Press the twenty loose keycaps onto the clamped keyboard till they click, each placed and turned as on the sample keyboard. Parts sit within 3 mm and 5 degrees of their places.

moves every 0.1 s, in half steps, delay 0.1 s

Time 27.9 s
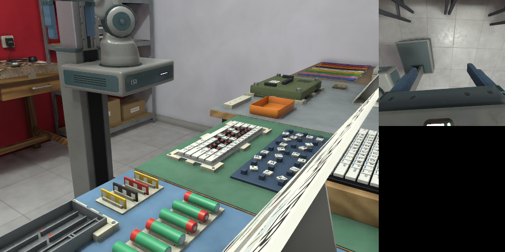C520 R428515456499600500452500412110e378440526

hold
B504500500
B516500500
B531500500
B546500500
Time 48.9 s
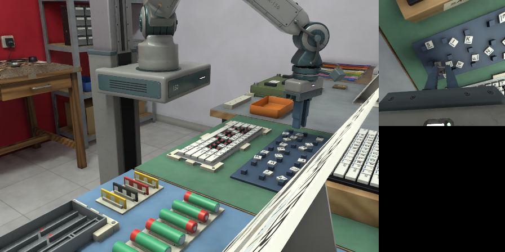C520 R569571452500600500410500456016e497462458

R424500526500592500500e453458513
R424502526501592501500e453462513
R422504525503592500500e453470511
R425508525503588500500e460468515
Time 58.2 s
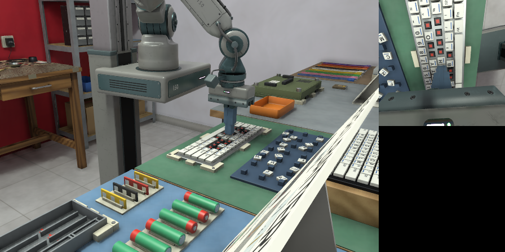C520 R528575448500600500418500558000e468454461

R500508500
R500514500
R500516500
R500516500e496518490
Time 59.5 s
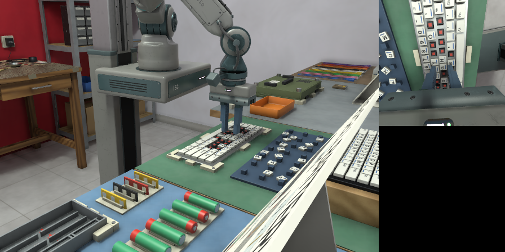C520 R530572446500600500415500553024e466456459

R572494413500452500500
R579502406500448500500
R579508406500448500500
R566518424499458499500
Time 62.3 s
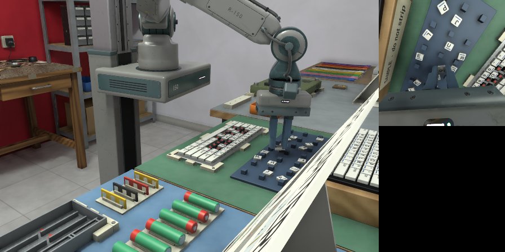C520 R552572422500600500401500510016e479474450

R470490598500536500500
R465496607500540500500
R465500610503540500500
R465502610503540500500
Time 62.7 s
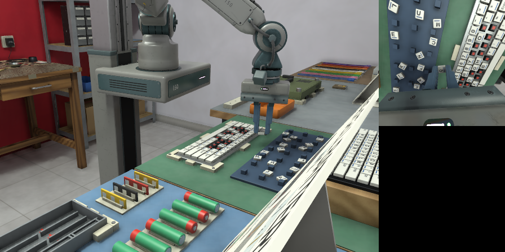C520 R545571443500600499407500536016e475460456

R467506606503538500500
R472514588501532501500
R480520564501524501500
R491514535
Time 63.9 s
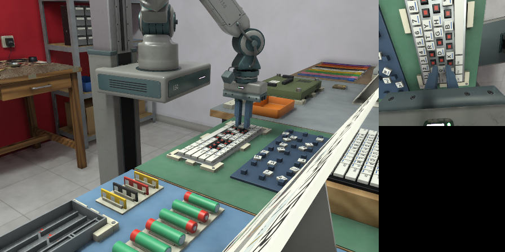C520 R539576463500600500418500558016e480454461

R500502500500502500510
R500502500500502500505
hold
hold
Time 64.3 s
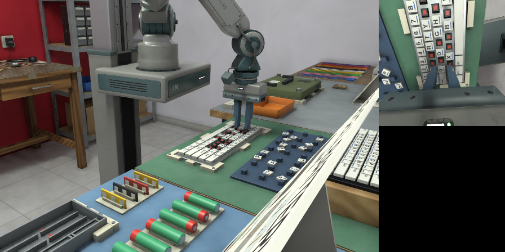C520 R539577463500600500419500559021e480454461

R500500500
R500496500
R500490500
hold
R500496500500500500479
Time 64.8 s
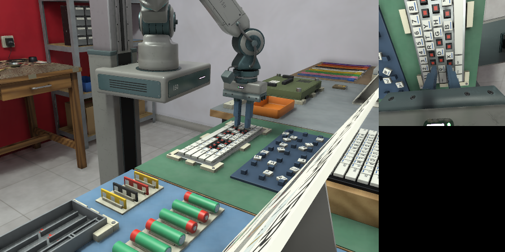C520 R539575463500600500419500559021e479453461

hold
hold
hold
R500502500
R500508500
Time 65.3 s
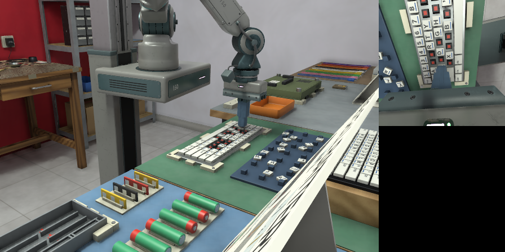C520 R539575463500600500419500559000e479453461

R500514500
R500516500
R500516500
R500516500
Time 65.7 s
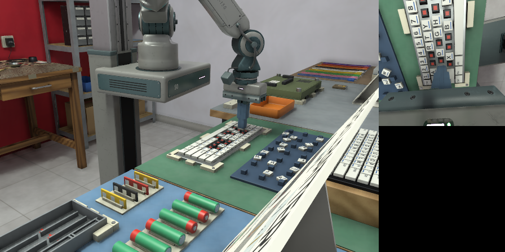C520 R539577463500600500419500559000e480454461

hold
hold
R500498500
R502480496501498499524
R514470477
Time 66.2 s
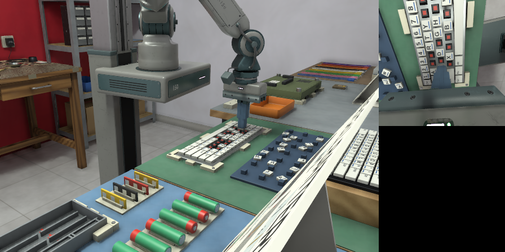C520 R539575463500600500419500558018e479453461

R526470449500496500500
R544484414500494500500
R556494389500494500500
R562498378500492500500
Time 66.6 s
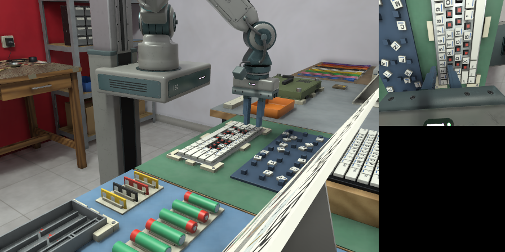C520 R547571447500600500417500555024e479459457

R562502375500492500500
R562506375497492500500
R559510381497492500500
R550516403497494500500
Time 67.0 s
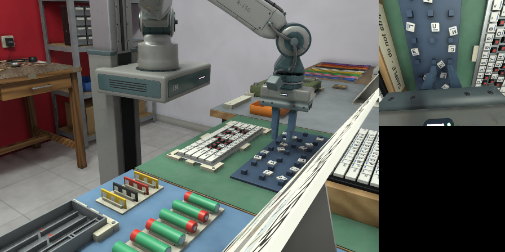C520 R560572421500600501414500550024e487474451

R537522428499496499500
R520516460
R506506486497498500500
hold
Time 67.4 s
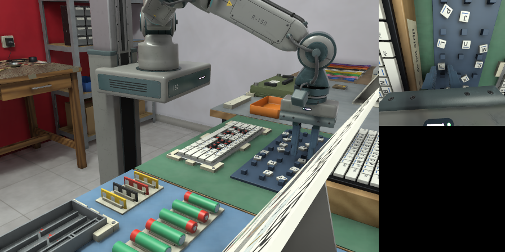C520 R565575412500600500413500549024e493482449

hold
R501506499500500500500
R501510499
R500514500
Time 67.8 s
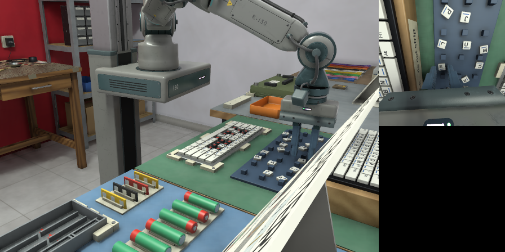C520 R565576412500600500412500548024e494483449

R500512500
R500508500
R500502500500500500497
R500500500500500500496
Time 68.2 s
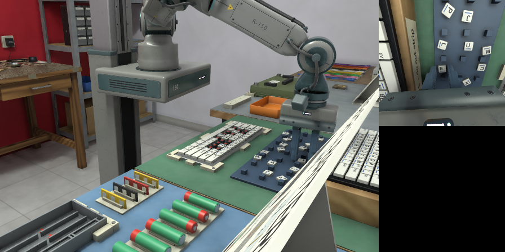C520 R565578412500600500412500548021e494484449

hold
R500500500500500500497
hold
R500500500500500500497
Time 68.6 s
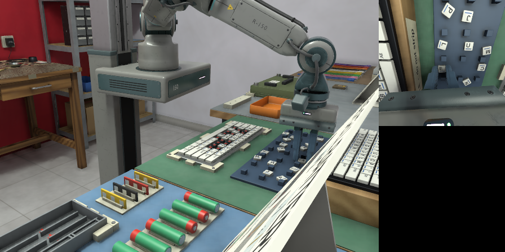C520 R565577412500600500412500548017e494484449

hold
hold
R499498501
R499484501
R498470504500498500500
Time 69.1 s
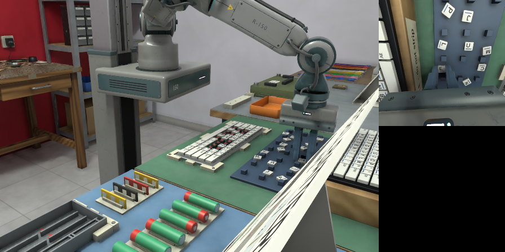C520 R565577412500600500412500548016e493483449

R489468521500480500500
R474474543500458500500
R454482569500432500500
R441488589500410500500
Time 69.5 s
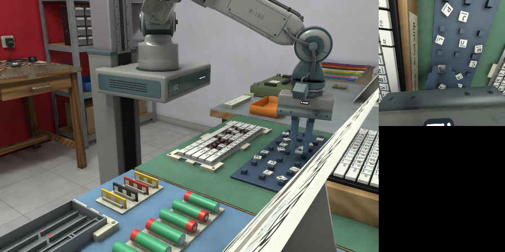C520 R561571418500600500404500530016e486476450

R435496600500400500500
R434500603500398500500
R436504602500400500500
R438508598500402500500
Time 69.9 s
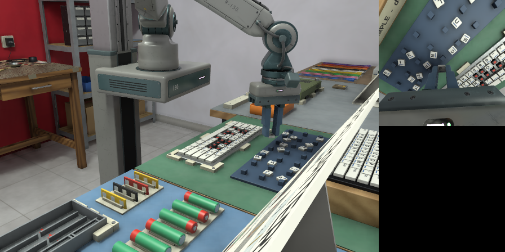C520 R546571441500600499412500452016e471469452

R447514581500418500500
R463518561503440500500
R480514532501468501500
hold
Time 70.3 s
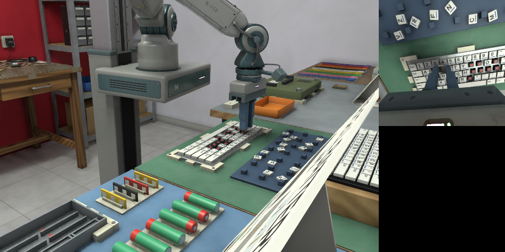C520 R538574453500600500441500419016e464468453

R499502501
hold
R500502500500502500492
R500504500500502500492
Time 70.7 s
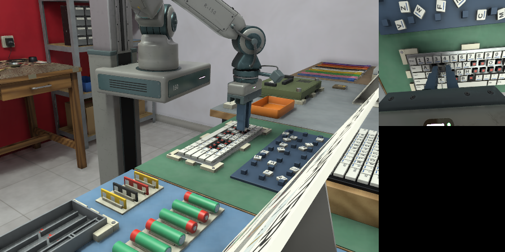C520 R538574454500600500442500418016e464468453

R500510500500500500492
R500512500
R500512500
hold
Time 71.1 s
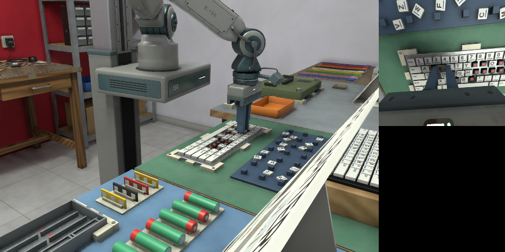C520 R538576454500600500442500419015e465469453

R500502500500502500510
R500502500500502500505
hold
hold
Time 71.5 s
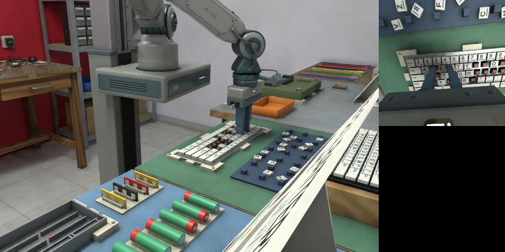C520 R538577454500600500441500419020e465469452

R500500500
R500496500
R500490500
hold
R501496501501500499480
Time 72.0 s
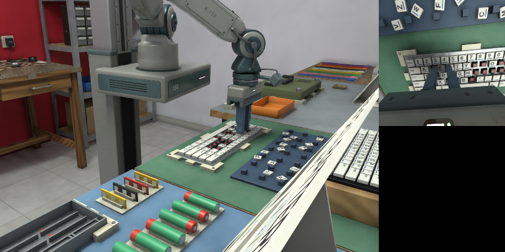C520 R538575454500600499441500419020e465468453

hold
R500500500
hold
R500502500
R500508500
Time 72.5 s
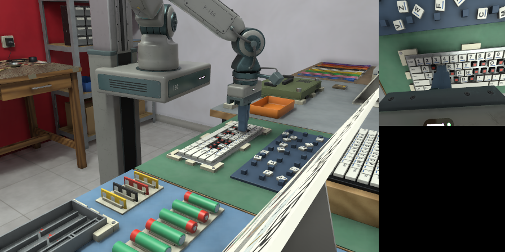C520 R538575454501600500441500419000e464469453

R500514500
R500516500
R500516500
R500516500
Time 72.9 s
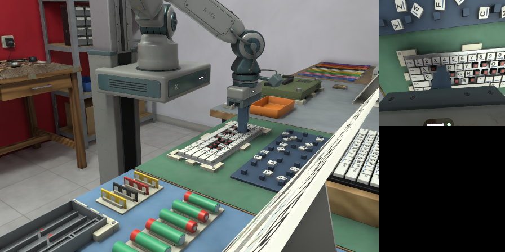C520 R538577454501600500441500419000e465469452

hold
hold
R500498500
R504480499500498500524
R525468488500488500500
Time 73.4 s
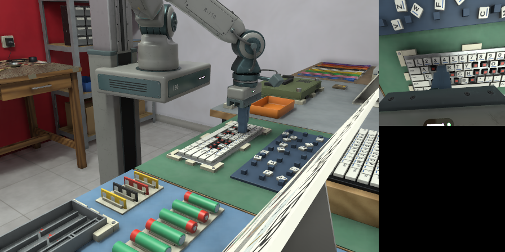C520 R538575454500600500442500419009e465469453

R553470476500474500500
R587484459500460500500
R613494448500448500500
R624502443500442500500
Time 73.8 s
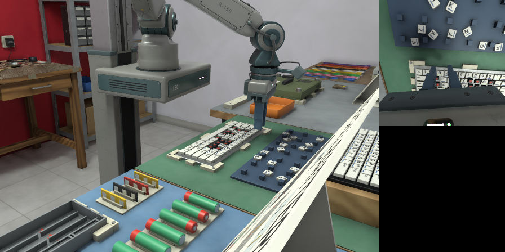C520 R554571446500600501465501406024e476474450

R623510445497442500500
R601518454497452500500e596540502
R572522466499466499500e573528506
R539516481499482499500
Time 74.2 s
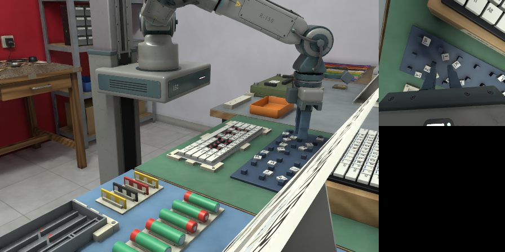C520 R575574437500600501499501400024e495484449

hold
hold
hold
R500506497
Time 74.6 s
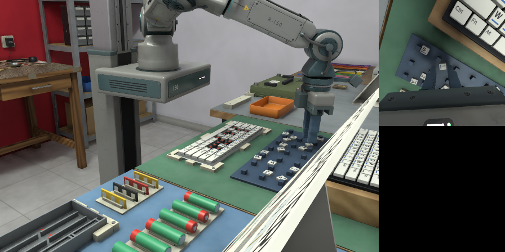C520 R577575436500600500502500400024e496485449

R499512496500498500500
R499514499
R500512500e506496503
R500508500
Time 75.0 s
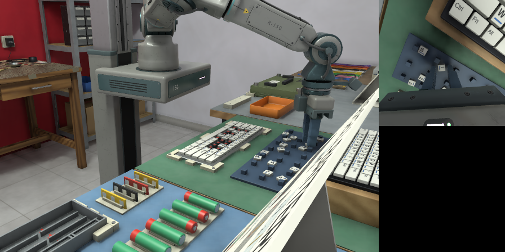C520 R577577435500600500502500400024e497485449

R500502500500500500497
hold
R500500500500500500497
hold
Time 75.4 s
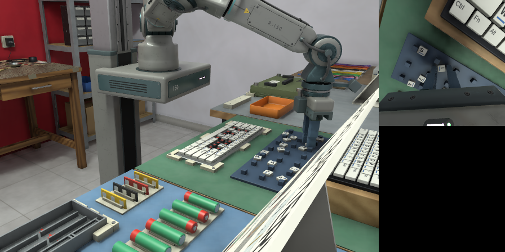C520 R577578435500600500502500400018e497485450

R500500500500500500497
hold
R500496500
R500484500
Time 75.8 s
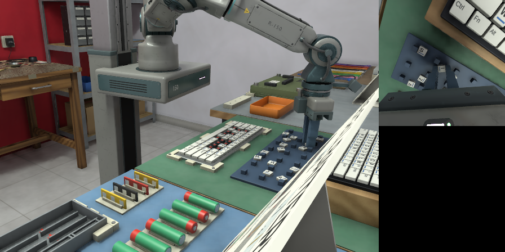C520 R577578435500600500502500400016e497485450

R497472500
R475468499499488499500
R446472498499472499500
R409482499500456500500
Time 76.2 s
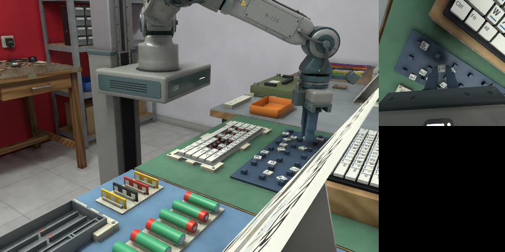C520 R572572435500600500512500401016e491480450

R387490498500444500500
R374498499500436500500
R371500498500434500500
R373504497500436500500
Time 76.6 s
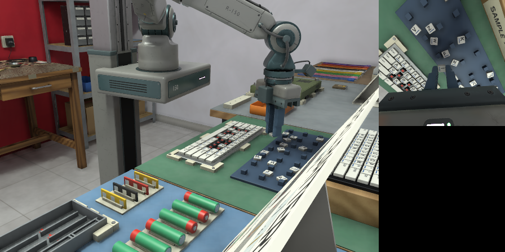C520 R547571435500600500552500415016e468476450

R378506497500438500500
R398514498500448500500
R425520498499462501500
R462516500500480503500
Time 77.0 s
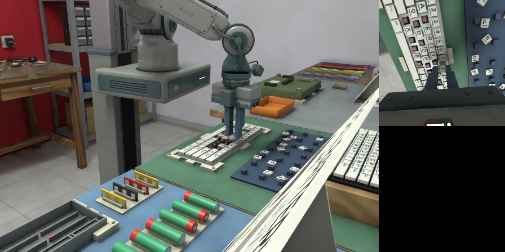C520 R525573434501600500580499440016e449476453

R487506501
hold
hold
R500504500500502500492
R501508499500502500492
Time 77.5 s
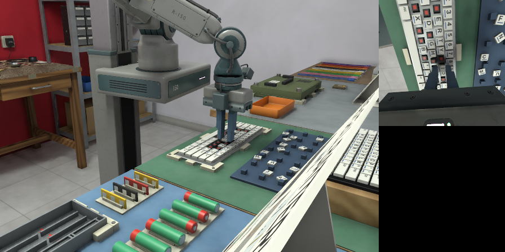C520 R524574434500600500582500442016e448476453

R501510499500500500492
R500510500
hold
R500502500500500500510
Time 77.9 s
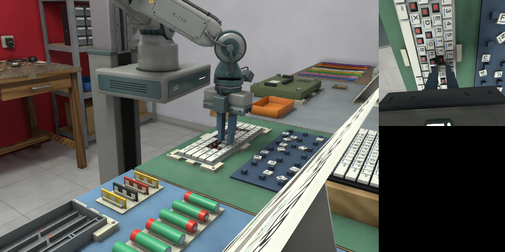C520 R524576434500600500581500442016e448478453

R500500500500500500504
hold
hold
hold
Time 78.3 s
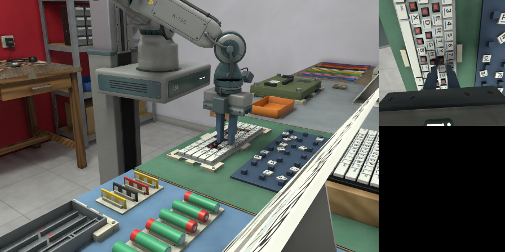C520 R524576434500600500581500442020e448478453

R500494500
R500490500
R501492501
R501498501500500500480
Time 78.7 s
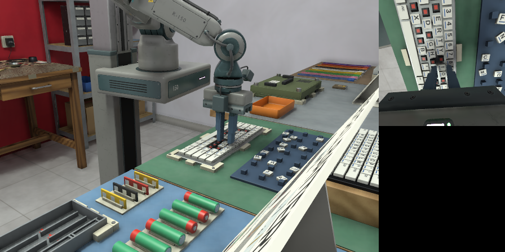C520 R524575434500600500581500442020e448477453

R501500501
hold
hold
hold
R500506500
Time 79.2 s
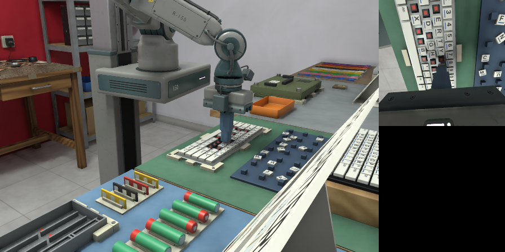C520 R524575434500600500581500442000e448477453

R500514500
R500518500
R500516500
hold
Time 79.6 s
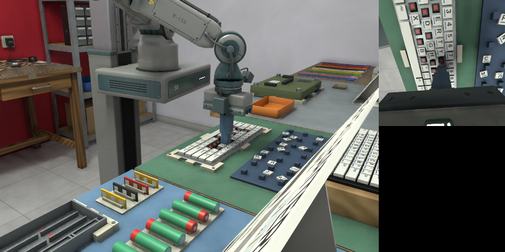C520 R524577434500600499581500442000e448478453

hold
R500496500
R503480497501500499524
R515470481501494499500
R532474460500486500500
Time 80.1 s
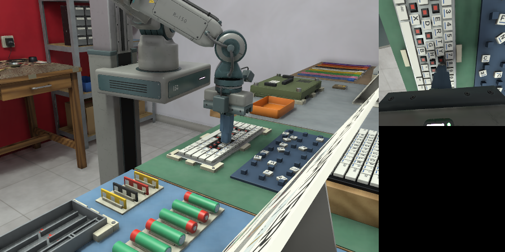C520 R524574434500600500582500442015e449477453

R554492434500476500500e559508481
R566504418500472500500e579518477
R561512425500474500500
R545518445500480500500e556528484
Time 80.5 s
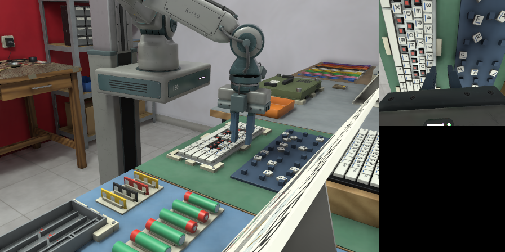C520 R536573420500600501590500456024e462481449

R521514470e534510493
R509506489497496500500
hold
hold
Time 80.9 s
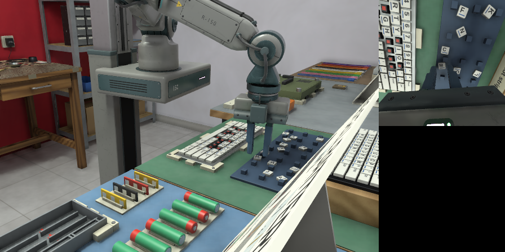C520 R540575415500600500593500463024e467482448

R497506500
R497510500500502500500
R500514500
R501512499
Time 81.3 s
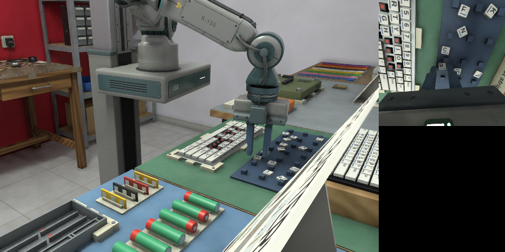C520 R540576414500600500593500462024e467483448

R500508500
R500502500500500500497
R500500500500500500496
R500500500
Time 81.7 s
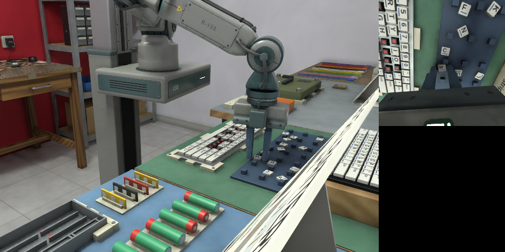C520 R540578414500600500593500462020e467484447

R500500500500500500497
hold
R500500500500500500497
hold
hold
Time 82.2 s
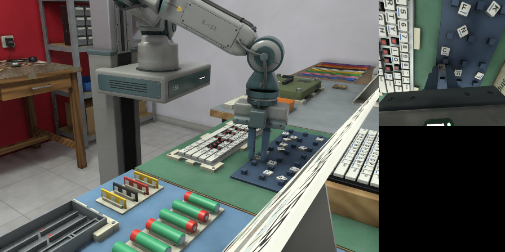C520 R540578414500600500593500462016e467484447

R500498500
R500484500
R499470501500504500500
R490468507500520500500
R478476512500542500500
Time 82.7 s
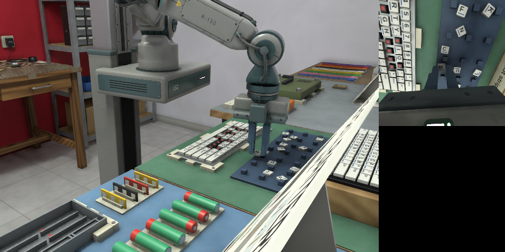C520 R538573415500600500589500454016e466481448

R464484520500568500500
R454490526500588500500
R451494529501598499500
R449498527503600500500
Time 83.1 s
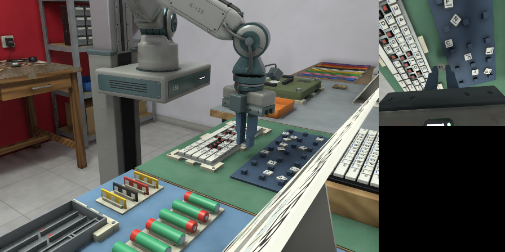C520 R530571420500600500552500415016e459472452

R449500527503600500500
R448502529501600501500
R449504530501600501500
R452506528501596501500
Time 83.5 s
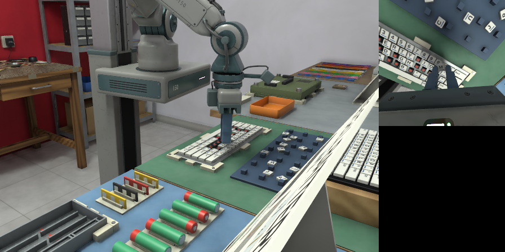C520 R520571426500600500483500401016e455463458

R459512521500580500500e499466520
R470518517500558500500e504478513
R484514509500532500500e503490506
Re500498500
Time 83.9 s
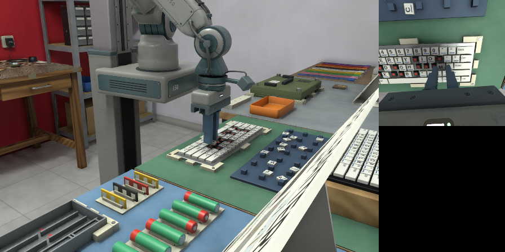C520 R513574429500600500443500418016e455458461

hold
hold
R500504500500500500492
R501508501500500500492
